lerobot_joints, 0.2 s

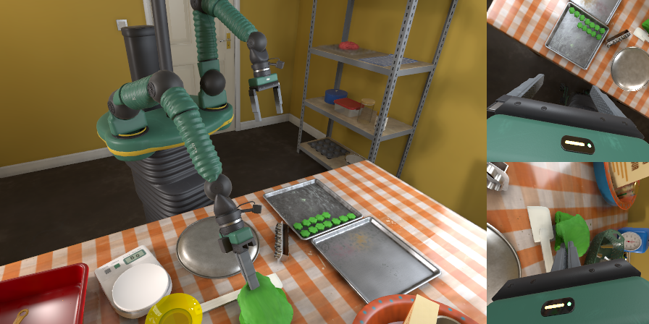R joints -3 61 -5 78 -48 4 -31, 740 -225 827, 61 -10 -78, 77 -15 62, 4. L joints -4 -17 -8 135 -1 44 -4, 372 223 1060, 29 0 -96, 0 -100 0, 110. Torso joints 622. Base. Camera 1084 -583 1484, -63 59 -51, 68 73 0
{"right_j1.pos": -2.8, "right_j2.pos": 60.8, "right_j3.pos": -4.6, "right_j4.pos": 78.4, "right_j5.pos": -47.8, "right_j6.pos": 4.3, "right_j7.pos": -30.7, "right_grip.pos": 4, "left_j1.pos": -3.5, "left_j2.pos": -16.5, "left_j3.pos": -8.4, "left_j4.pos": 135.3, "left_j5.pos": -1.2, "left_j6.pos": 44.1, "left_j7.pos": -4.0, "left_grip.pos": 100, "t1.pos": 622.5, "forward.pos": 0.0, "left.pos": 0.0, "turn_left.pos": 0.0}

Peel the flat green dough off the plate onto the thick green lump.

{"right_j1.pos": -1.0, "right_j2.pos": 60.8, "right_j3.pos": -1.9, "right_j4.pos": 78.5, "right_j5.pos": -62.6, "right_j6.pos": 5.0, "right_j7.pos": -17.5, "right_grip.pos": 40, "left_j1.pos": -3.5, "left_j2.pos": -16.4, "left_j3.pos": -8.4, "left_j4.pos": 135.4, "left_j5.pos": -1.2, "left_j6.pos": 43.9, "left_j7.pos": -4.1, "left_grip.pos": 100, "t1.pos": 623.3, "forward.pos": 0.0, "left.pos": 0.0, "turn_left.pos": 0.0}
